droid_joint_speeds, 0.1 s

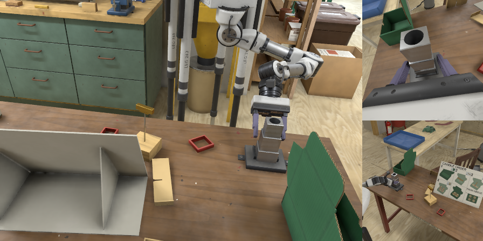R joints -64 75 86 130 138 62 -48, 776 -79 89, 76 -32 -57, -38 -92 1, 71. Torso joints 606. Base. Camera 1378 -547 609, -79 24 -56, 26 96 5

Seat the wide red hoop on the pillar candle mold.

[0.05, 0.12, -0.19, 0.01, -0.20, 0.08, 0.00, 0.36, 0.000, 0.000, 0.000, 0.00]
